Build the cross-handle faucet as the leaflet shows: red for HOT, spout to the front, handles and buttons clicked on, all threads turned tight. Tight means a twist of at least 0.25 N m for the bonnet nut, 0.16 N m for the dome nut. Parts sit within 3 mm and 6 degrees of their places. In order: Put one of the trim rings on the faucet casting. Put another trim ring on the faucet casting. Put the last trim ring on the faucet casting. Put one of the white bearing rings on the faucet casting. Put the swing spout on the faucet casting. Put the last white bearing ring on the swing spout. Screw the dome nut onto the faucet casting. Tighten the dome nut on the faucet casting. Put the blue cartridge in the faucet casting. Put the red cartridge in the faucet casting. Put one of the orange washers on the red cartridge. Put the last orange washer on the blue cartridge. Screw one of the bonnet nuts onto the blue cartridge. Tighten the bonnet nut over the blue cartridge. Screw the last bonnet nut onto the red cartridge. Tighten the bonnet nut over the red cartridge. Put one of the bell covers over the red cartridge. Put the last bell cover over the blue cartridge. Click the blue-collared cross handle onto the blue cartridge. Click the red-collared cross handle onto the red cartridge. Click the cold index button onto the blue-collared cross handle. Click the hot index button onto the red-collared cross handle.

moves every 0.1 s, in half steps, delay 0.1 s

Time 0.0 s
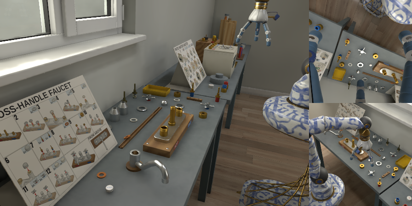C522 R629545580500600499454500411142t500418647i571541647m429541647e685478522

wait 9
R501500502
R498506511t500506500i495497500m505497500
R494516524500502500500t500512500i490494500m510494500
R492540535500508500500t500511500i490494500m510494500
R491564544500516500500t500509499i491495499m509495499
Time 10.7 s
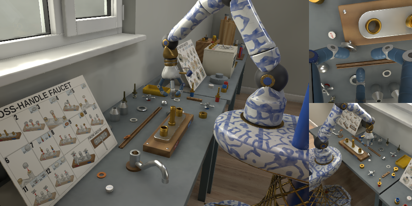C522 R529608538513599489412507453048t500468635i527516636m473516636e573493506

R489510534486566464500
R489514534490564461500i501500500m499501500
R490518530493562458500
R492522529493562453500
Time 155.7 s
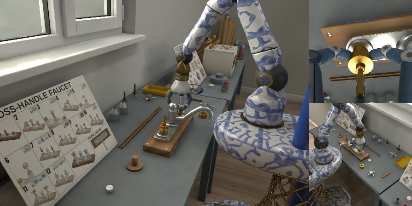C522 R537620524500600500409500459034t500475632i523512632m480512632e578489505

R497498499499618503500
R497498499498618501500
R497498499498618501500
R497498499501616502500
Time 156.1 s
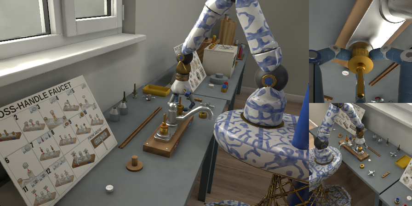C522 R537620524500600500410500543034t500474632i522512632m479511632e575489500

R497498499501616502500
R496498500501616502500
R496498500501618502500
R496498500501616502500
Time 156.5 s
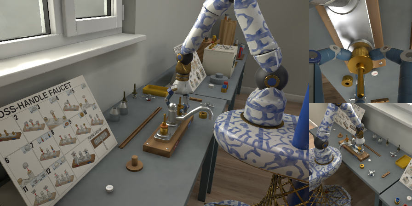C522 R537620524500600500463500593034t500474632i522512632m479511632e572489494

R496498500499616503500
R496498500499616503500
R496498500500616500500
R496498500500618500500
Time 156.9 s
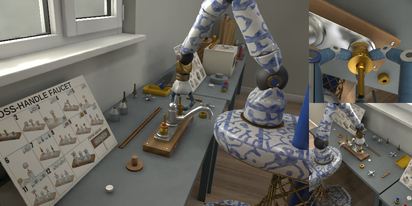C522 R538620524500600500555500583034t500475632i522512632m479512632e569490489

R496498500500618500500
R497498499500616500500
R497498499500616500500
R497498499500618500500
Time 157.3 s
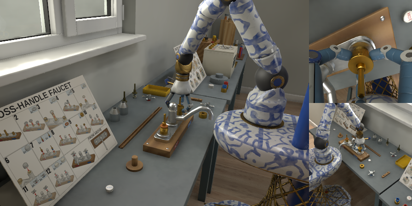C522 R537620524500600500599500512034t500475632i522513632m479512632e565492483

R497498499500614500500
R497498499500596500500
R497498499500574500500
R497498499500542500500
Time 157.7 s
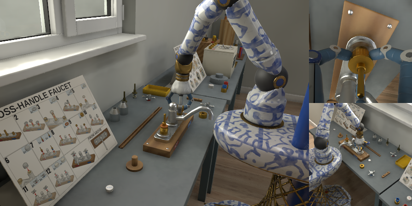C522 R537620524500600500578500437034t500475632i523512632m480512632e561495476

hold
hold
hold
R500500500500500500500
hold
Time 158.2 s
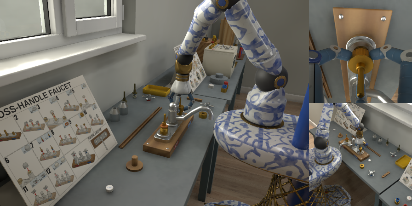C522 R537620524500600500564500423034t500475632i523512632m480512632e560496474

hold
hold
R500500500500500500500
Rt500513492m517488487
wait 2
R499498498500498500500t500510495i485493492m513491492
R499498498500496500500t500503499i495498498m504497498
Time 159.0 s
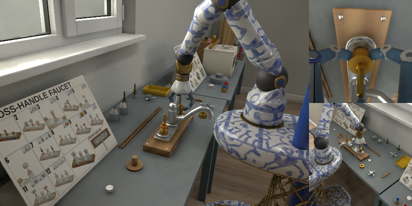C522 R537620524500600500564500423034t500475632i523512632m480512632e560496474

Rt500499500i500500501m500501500
R499498498500494500500t500499500i501500500m499501500
R500500500500474500500t500498500i501501500m499501500
R500500500500448500500t500498499i501501499m498501499
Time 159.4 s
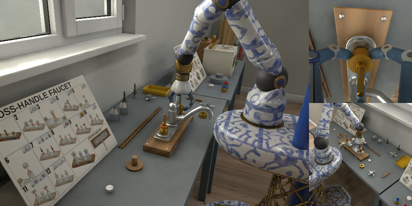C522 R537620524500600500566500425037t500473633i525513634m479513633e560496474

R500500500500422500500t500496500i503502499m495503500
R501500502500402500500m495503500
R501500502502392499500t500498500i502501499
R501498502502388499500i500501500
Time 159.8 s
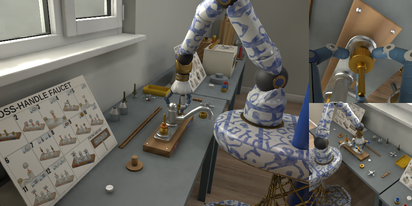C522 R537620524500600500595500469045t500469633i527515633m475515633e563494479

R501498502500388500500i499500500
R499498503500390500500
R499500503500390500500
R500500500500392500500
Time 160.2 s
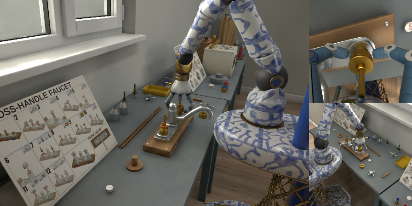C522 R537620524500600500592500539047t500469632i527516632m473516633e567491485

R501500502500390500500
R501500502502390499500
R498498501502390499500
R500498500500390500500
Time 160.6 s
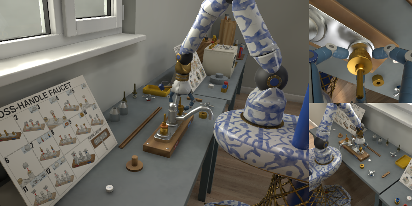C522 R537620524500600500525500597047t500469632i527516632m473516633e570490491

R500500500500390500500
R500500500500392500500
R500500500500390500500
R500500500500390500500
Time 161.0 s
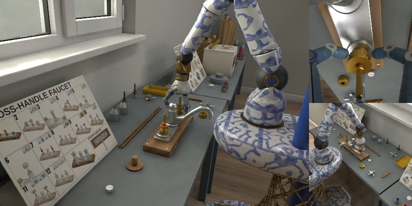C522 R537620524500600500456500590047t500469632i527516632m473516633e573489496

R500500500501390497500
R500498500501390497500
R500500500500390500500
R500500500500390500500
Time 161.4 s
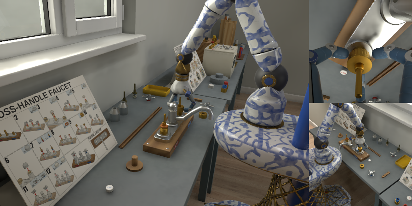C522 R537620524500600500404500529047t500469632i527516632m473516633e576489501

R500500500502390499500
R500500500502394499500
R502500499499410498500
R502500499499430498500
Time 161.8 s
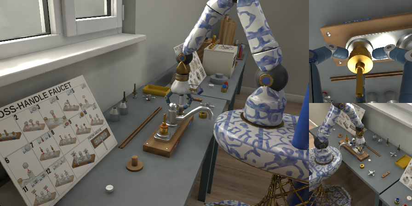C522 R537620524500600500418500443047t500469632i527516632m473516633e579489506

R499500498500460500500
hold
hold
hold
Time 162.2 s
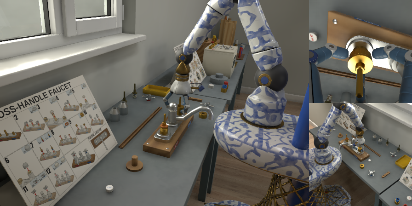C522 R537620524500600500442500419047t500469632i527516632m473516633e580490508

Rt500504500i496498500m504497500
hold
Ri496497500m504497500
Rt500501500i500499500m505497500
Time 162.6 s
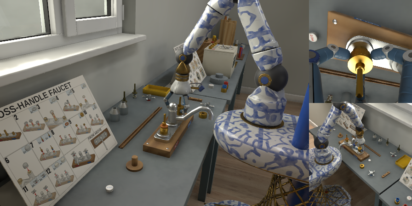C522 R537620524500600500441500419040t500472632i524514633m476514633e580490508

Ri501500500m505498500
Ri499499500m501500500
Rt500506498i491495496m506496496
Rt500510495i486492492m511493492
Rt500511495i485491491m514492491
hold
R501498502500514500500
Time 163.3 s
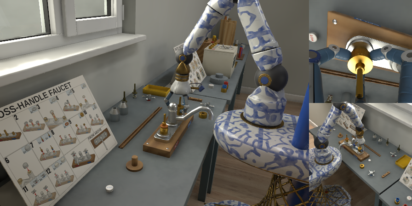C522 R537620524500600500441500419035t500473632i522513632m479512632e580490508

R501498502500540500500t500511494
R500498500500572500500i485491491m514492491
R500498500499598503500t500512493i483489489m515491489
R500498500499610503500t500514493i482488488m517490488
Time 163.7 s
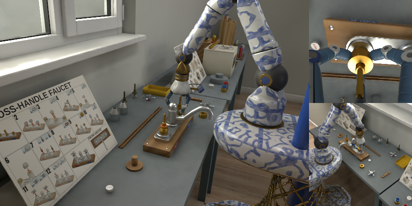C522 R537620524500600500421500439035t500474632i522513632m479512632e579490506

R500498500500614500500i481488487
R497498499500616500500
R497498499501616502500t500514492
R497498499501616502500
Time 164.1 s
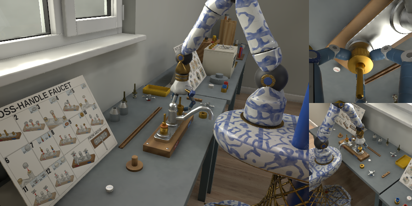C522 R537620524501600500402501518035t500473632i522513632m479512632e576489501

R497498499499616503500
R497498499501616502500
R497498499501616502500
R497498499501614502500
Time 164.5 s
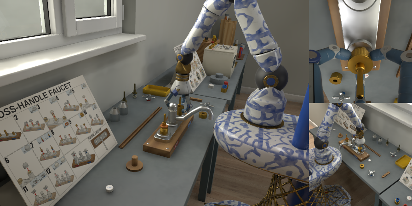C522 R537620524500600500449501586035t500473632i522514632m479511632e573489496

R496498500501616502500
R496498500500616500500
R496498500500616500500
R496498500501606502500
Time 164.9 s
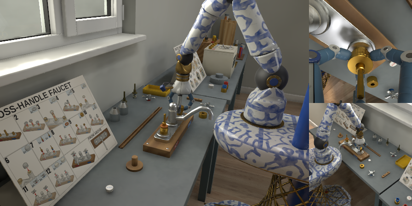C522 R538620524500600500531500595035t500474632i521514632m479511632e570490491

R496498500501586502500
R496498500500564500500i483486487m518490488
R496498500500548500500
R496498500500540500500
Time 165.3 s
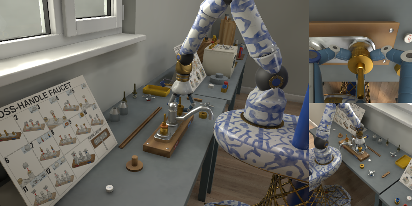C522 R538620524500600500582500557035t500474632i522514632m479512632e567491486

R496498501500538500500
R496498501500538500500i481489487m516487488
R496498501500538500500
R496498501500538500500
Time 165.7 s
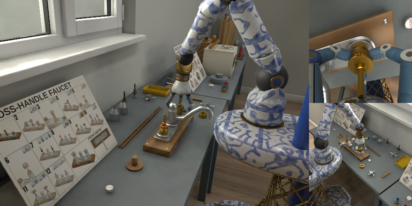C522 R538620524500600500595500530035t500474632i524511632m481515632e566492484

R496498501500538500500i479491487m515485488
R496498501500536500500
R498498501500538500500
R497498499500532500500t500513493i479493487m514483488
